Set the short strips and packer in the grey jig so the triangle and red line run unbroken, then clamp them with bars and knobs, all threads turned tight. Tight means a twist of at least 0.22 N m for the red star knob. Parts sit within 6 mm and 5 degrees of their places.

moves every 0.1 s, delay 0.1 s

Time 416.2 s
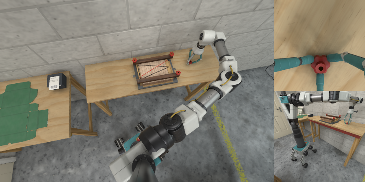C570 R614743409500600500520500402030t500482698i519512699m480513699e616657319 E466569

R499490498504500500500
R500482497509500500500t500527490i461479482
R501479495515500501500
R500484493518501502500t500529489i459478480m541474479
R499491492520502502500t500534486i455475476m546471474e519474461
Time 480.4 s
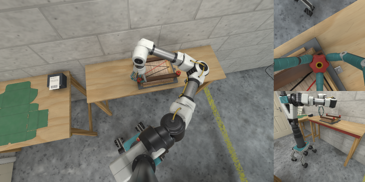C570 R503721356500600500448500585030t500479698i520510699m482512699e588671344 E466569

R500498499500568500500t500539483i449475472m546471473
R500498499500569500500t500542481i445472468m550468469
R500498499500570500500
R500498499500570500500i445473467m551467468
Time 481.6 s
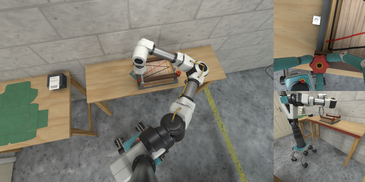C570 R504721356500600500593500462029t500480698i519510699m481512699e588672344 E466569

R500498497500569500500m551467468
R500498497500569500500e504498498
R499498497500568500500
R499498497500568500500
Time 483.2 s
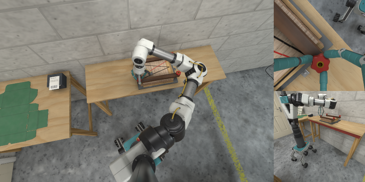C570 R503721355500600500411500454030t500480698i524503699m488517698e587674343 E466569

Rt500499500i501500500m500501500
Ri501501500m499501500
Rt500499500i501500500m499501500
Ri501501500m499501500
Rt500498500i502502500m498501500
Rt500499499
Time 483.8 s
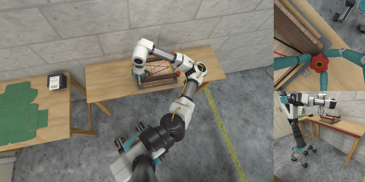C570 R503721355500600500411500455037t500476699i526504699m486519699e587674344 E466569

Rt500499499
hold
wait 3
R500498499t500500501i499504500m495498500
R500496499t500499501i498506500m493496500
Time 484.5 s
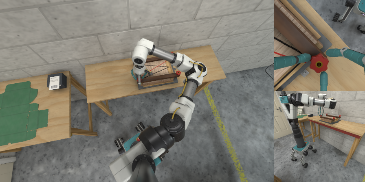C570 R503721356500600500411500455040t500474698i527507699m483519699e587674344 E466569

R500493499t500498501i498506500m494496500
R500489498t500498501i498504500m497497501
R504483499500498500500m498498501e508487498
R510478500500495500500e515480495
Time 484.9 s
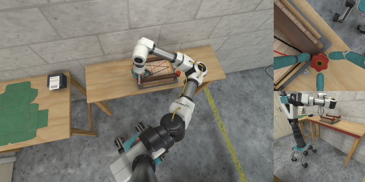C570 R504719356500600500411500454043t500472699i525513699m476515699e587673344 E466569

R527481504500487500500
R543489507500479500500
R555496509500473500500
R560498510500470500500
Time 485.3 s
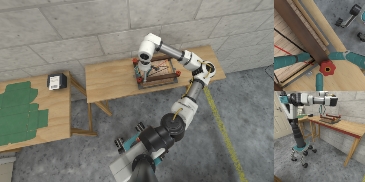C570 R514714358500600500420500440043t500472699i525514699m476514700e595667341 E466569

R561498510500469500500
R561498511500469500500
R561498511501469500500
R560498510501469500500
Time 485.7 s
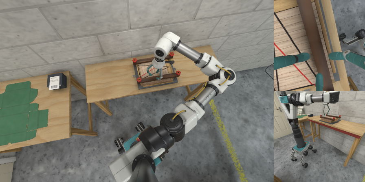C570 R538714363500600500452500412043t500472699i525514699m476514700e615655321 E466569

R560499510501469500500
R560498510500469499500
R561499511500469499500
R560499511500469500500e516482463
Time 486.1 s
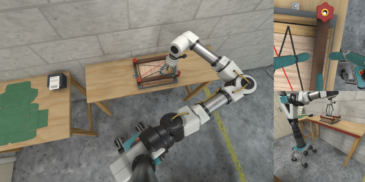C570 R559714367500600500487500401043t500472699i525514699m476514700e624645306 E466569

R556504509501471500500e513487467
R548509508501475500500
R532517505501483499500
R517520502500491499500
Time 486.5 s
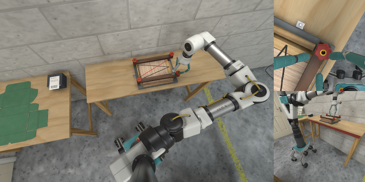C570 R575716370499600500516500401043t500472699i525514699m476514700e627642297 E466569

R506515500
R501507499
hold
R499499498
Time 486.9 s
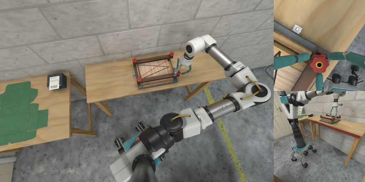C570 R578721370500600500521500402043t500472699i525514699m476514700e627641296 E466569

hold
Rt500503500i497499500m503498500
R499498499500498500500t500505500i496498500m505497500
Rt500505500i496498500m505497500
R499499499500498500500t500505500i496498500m501499500
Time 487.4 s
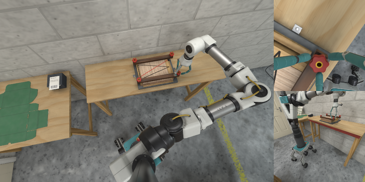C570 R578721370500600500521500402038t500475699i522513699m478513700e627641296 E466569

Rt500501500i496498500
Rt500508498i489494497m513493496
Rt500524491i470483487m533481486
Rt500532487i461477480m542476479
Rm540477480
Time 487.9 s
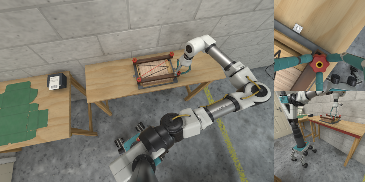C570 R578721370500600500523500403031t500479699i519512699m480511699e627641296 E466569

R500498498501501500500t500529489
R500498498501503500500m540479481
R500498498501508500500
R500498498500517500500
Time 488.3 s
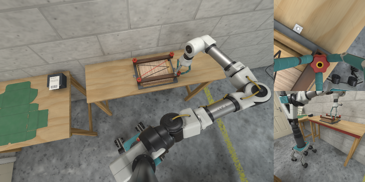C570 R578721370500600500521500402030t500480698i519511699m481511699e627641296 E466569

R500498498500536500500t500531488i459476479m542477479
R501498498500550500500t500535485i453474474m545473475e500500500
R502498498500542500500t500539482i446474469m546468471
R502498498500524500500t500541481i442475467m546466470
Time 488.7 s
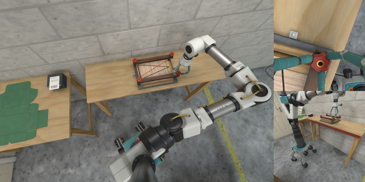C570 R578721370500600500487500401030t500480698i523508699m485514699e628640296 E466569

Ri442477467m545465470
Ri442477468
Ri441478468m544464471
R502498497500504500500
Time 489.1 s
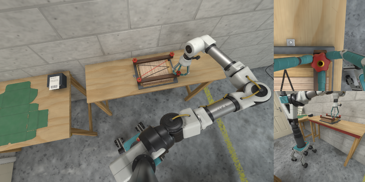C570 R578721370500600500467500405030t500480698i523508699m486514698e628641296 E466569

R502498497500517500500
R502498497500530500500i441478467m544463470
R502498497500528500500
Ri440479467
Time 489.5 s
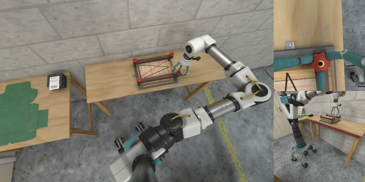C570 R578721370500600500453500412029t500480698i522508699m485513699e628640296 E466569

hold
Rt501541482i440480467m543462470
hold
Rt501531488i455480479m534469480
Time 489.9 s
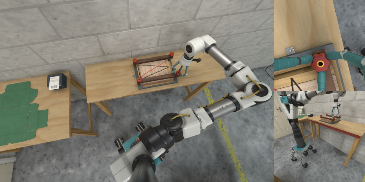C570 R578721370500600500442500419029t500480698i522508699m485513699e627640296 E466569

Rt500511496i483494495m512489495
Rt500499500i501500500m500501500
Ri501501500m499501500
Rt500499500i501501500m499501500
Rt500499500i501502500m499500500
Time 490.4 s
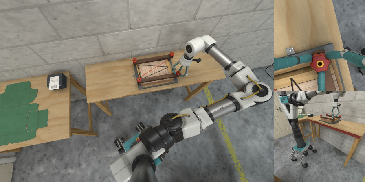C570 R578721370500600500441500419035t500477698i524508699m483515699e627640296 E466569

R500498498t500495500i504504500m495502500
Rt500487501i508507500m487505500
Rt500482501i511510500m482507500
Rt500484501i511509500m485506500
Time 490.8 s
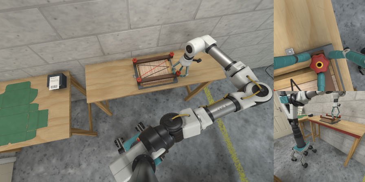C570 R578721370500600500441500419048t500470699i528513699m476517699e627640296 E466569

Rt500492500
Ri504503500m497501500
hold
hold
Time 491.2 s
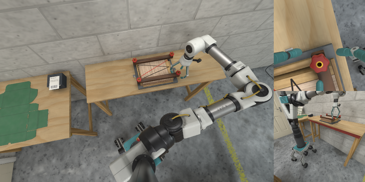C570 R578721370500600500441500419078t500455699i540522699m461523699e627640296 E466569

hold
R500497498
R500496498
R500493498
R500489499
R503482499
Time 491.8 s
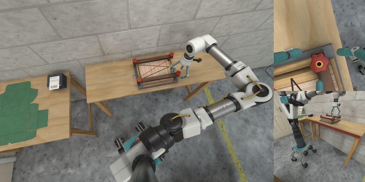C570 R578720370500600500441500419078t500455699i540522699m461523699e627639296 E466569

R508476499
R523473499e504497488
R537473500e505496483
R549474500e505494480
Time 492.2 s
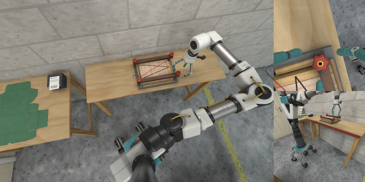C570 R583712370500600500441500419078t500455699i540522699m461523699e628638294 E466569

R553476500e505493479
R554477500e504494483
R552478500
R543481500
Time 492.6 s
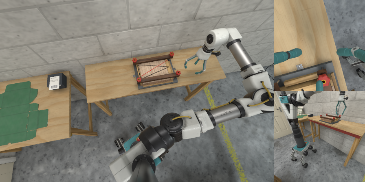C570 R601704371499600500441499419078t500455699i540522699m461523699e629636286 E466569

R532485500
R518491499
R508495499
hold
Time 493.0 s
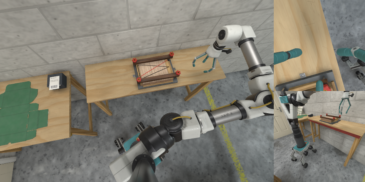C570 R612700371499600500441499419078t500454699i540522699m461523699e629634283 E466569

hold
hold
hold
hold
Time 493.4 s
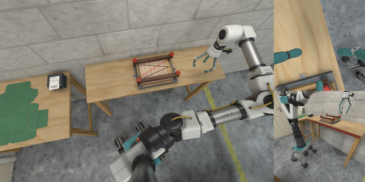C570 R612700371500600500441500419078t500454699i540522699m461523699e629634283 E466569

hold
hold
hold
hold
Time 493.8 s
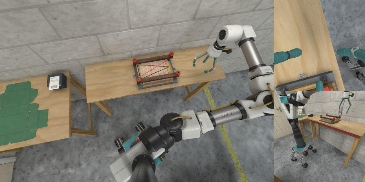C570 R612700371500600500441500419078t500454699i540522699m461523699e629634283 E466569

done
